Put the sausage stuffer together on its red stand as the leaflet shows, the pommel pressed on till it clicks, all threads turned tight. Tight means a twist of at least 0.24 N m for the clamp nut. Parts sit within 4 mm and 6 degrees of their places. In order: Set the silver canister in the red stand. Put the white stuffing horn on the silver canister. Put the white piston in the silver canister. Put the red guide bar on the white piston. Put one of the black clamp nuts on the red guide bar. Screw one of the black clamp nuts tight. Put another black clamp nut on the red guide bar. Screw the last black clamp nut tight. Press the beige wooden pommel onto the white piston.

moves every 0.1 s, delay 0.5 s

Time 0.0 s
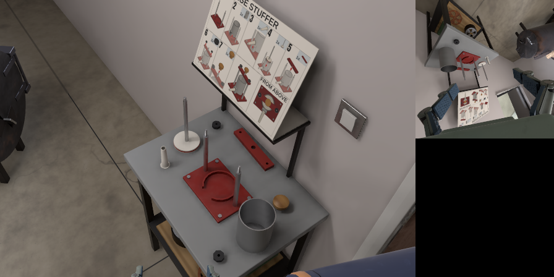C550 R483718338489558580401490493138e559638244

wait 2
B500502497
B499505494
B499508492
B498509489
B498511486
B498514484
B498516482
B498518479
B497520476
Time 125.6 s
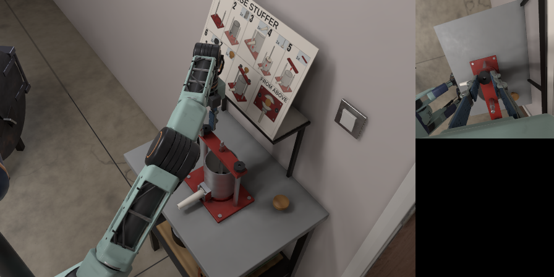C550 R495746468499600500591501541032e479672382

R501499501500555500500
R501499501501554499500
R501499501500553499500
R501499500500554499500e494498502
R501499500500555499500
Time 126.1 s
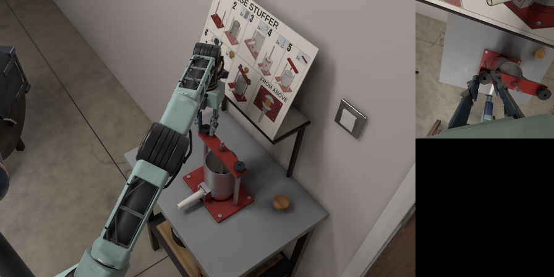C550 R495746468499600500583501444032e474670383

R502499500500555499500
R502499500500554499500
R502499500500555499500
R501499500500555499500
R501499499500554499500
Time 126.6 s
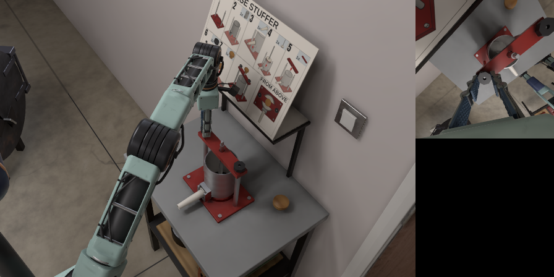C550 R494746468498600500496500400032e470668384

R501499499499554499500
R501499499499554500500
R501499499500550499500
R501499499499529499500
R501499499499510500500
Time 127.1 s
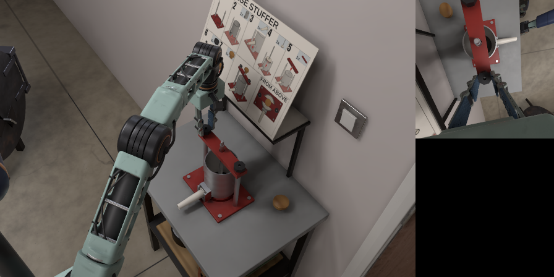C550 R495746469499600501412499452032e464667386

hold
hold
R500499499500499500512
hold
hold
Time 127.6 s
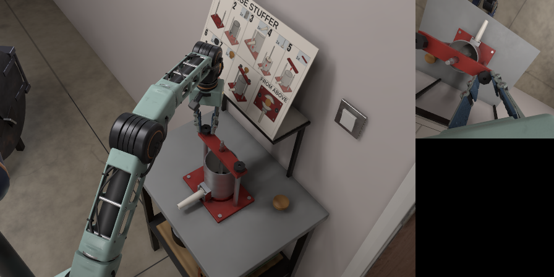C550 R495746469499600500401499517032e461667388

hold
R500501500499495500500
R500500500500474500500
R500501500500454500500
R499500499500445500500
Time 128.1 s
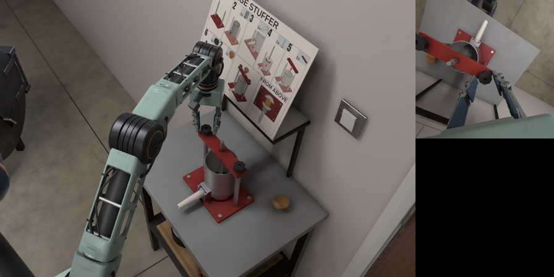C550 R495746468499600501401499517045e461667388

R500500500500444500500e511501495
R500500500500444500500
R501500500500444500500
R500500500500444500500
R500500500500444500500
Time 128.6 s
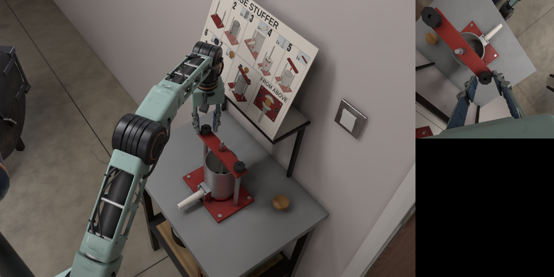C550 R495746468499600500408499460044e463667387

R500500500500444500500
R500500500500445500500
R500500500499443500500e512504497
R500500500499444500500
R500501501500445500500
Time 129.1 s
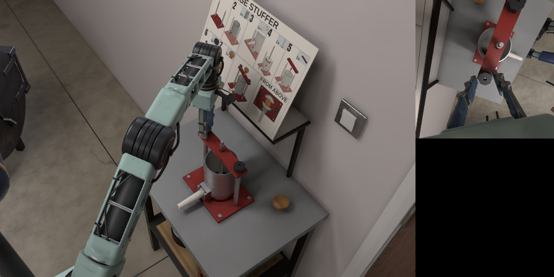C550 R495746468499600500490500401044e469668385

R500500500500445500500
R500500499500445500500
R500500500500443500500
R500500500500444500500
R500500500500445500500
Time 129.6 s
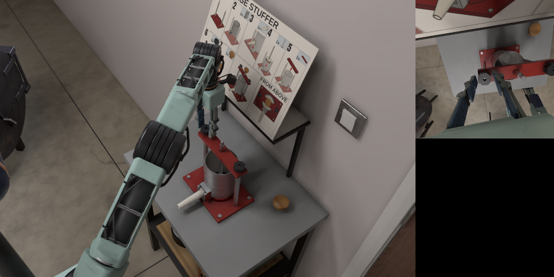C550 R495746469499600500582500442044e474669383

R501500500500443500500e511508498
R500500500499444500500
R500501500499445499500
R500500501500445500500
R500500500500443500500
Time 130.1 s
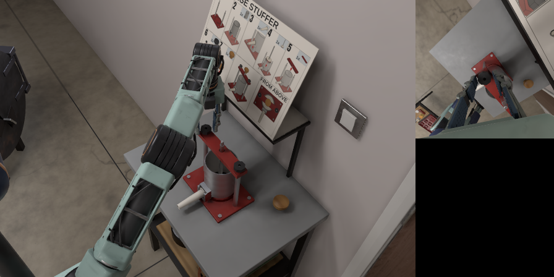C550 R495746468499600500591500543044e478671382

R500501500500443500500e511507497
R499500500500444500500
R501500500500449500460
R501500500500470500460
R500500500500490500460
